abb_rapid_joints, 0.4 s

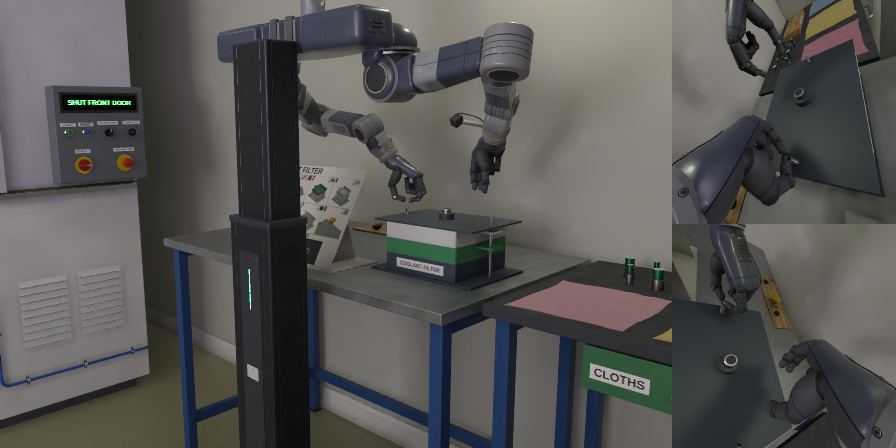R joints 88 95 -107 118 104 -39 -30, 376 -253 1088, 0 0 -100, 66 76 0, 52, tips 15 13 124, 23 80 126, 7 80 125, -10 41 66, -22 40 59. L joints 23 71 -108 119 35 -59 55, 320 -53 1030, 0 0 -100, -58 82 0, 3, tips 18 -33 107, 19 -59 108, 6 -44 68, -10 -42 60, -21 -41 55. Torso joints 731. Base. Camera -962 -1181 1270, 66 73 -17, 74 -67 -1
T_ROB_R: MoveAbsJ [87.7,95.0,-106.8,118.1,104.4,-38.7,-29.6], vmax, fine, tool0;
T_ROB_R: g_MoveTo 52.0;
T_ROB_R: Set_thumb [14.9,13.1,124.5];
T_ROB_R: Set_index [23.3,80.0,125.6];
T_ROB_R: Set_middle [6.8,80.3,124.9];
T_ROB_R: Set_ring [-9.7,40.7,65.8];
T_ROB_R: Set_little [-21.7,39.6,59.0];
T_ROB_L: MoveAbsJ [23.4,71.2,-108.4,118.9,34.9,-59.4,54.9], vmax, fine, tool0;
T_ROB_L: g_MoveTo 3.4;
T_ROB_L: Set_thumb [17.5,-33.0,106.6];
T_ROB_L: Set_index [18.5,-58.7,107.9];
T_ROB_L: Set_middle [6.4,-44.2,67.7];
T_ROB_L: Set_ring [-10.0,-41.9,60.3];
T_ROB_L: Set_little [-21.1,-40.7,54.5];
Set_torso [731.0];
Set_base [0.0,0.0,0.0];

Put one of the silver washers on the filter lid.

T_ROB_R: g_MoveTo 52.2;
T_ROB_R: Set_thumb [14.9,13.8,124.4];
T_ROB_R: Set_index [23.3,79.7,125.6];
T_ROB_R: Set_ring [-9.7,40.8,65.0];
T_ROB_R: Set_little [-21.3,39.7,58.4];
T_ROB_L: MoveAbsJ [23.7,69.9,-109.7,118.2,33.1,-58.7,55.0], vmax, fine, tool0;
T_ROB_L: g_MoveTo 0.0;
T_ROB_L: Set_thumb [17.6,-35.2,105.4];
T_ROB_L: Set_index [19.2,-55.0,106.0];
T_ROB_L: Set_middle [6.4,-44.3,67.1];
T_ROB_L: Set_ring [-10.1,-41.9,60.2];
T_ROB_L: Set_little [-20.6,-40.7,54.6];
Set_base [0.0,-0.1,0.0];
